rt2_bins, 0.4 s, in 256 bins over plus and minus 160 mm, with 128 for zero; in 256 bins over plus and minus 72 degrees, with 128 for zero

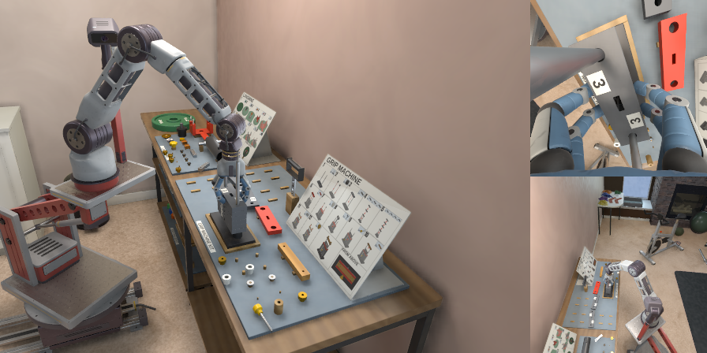R 833 100 151, 0 0 -100, 84 54 0, 50, tips 18 -39 146, 18 28 147, -18 40 147, -18 -26 146. Base. Camera 1455 -861 798, -41 80 -44, 88 47 4

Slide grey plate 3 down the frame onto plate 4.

0 128 128 127 128 128 128 121 128 122 129 128 139 128 128 136 128 128 116 128 128 128 128
